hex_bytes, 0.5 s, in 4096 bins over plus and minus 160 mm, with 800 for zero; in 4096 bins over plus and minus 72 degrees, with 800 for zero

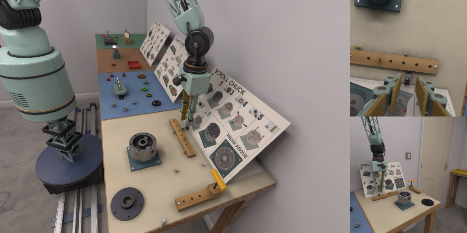R 97 489 605, 0 100 0, -35 0 94, 33. Base. Camera 1419, 6 62 78, 100 -9 0

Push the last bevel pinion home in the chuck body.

7FA7F28A3800800800CFC800800800
